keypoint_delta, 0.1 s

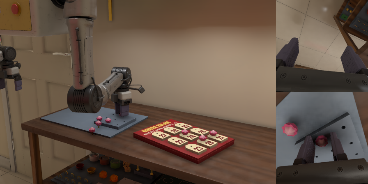R -78 457 1368, 0 100 0, 56 0 -83, 36. L -660 381 1558, 0 100 0, 94 0 -33, 94. Camera 499, 0 26 97, 100 1 0

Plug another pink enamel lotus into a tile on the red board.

R500504499513500483487501521 L500500500
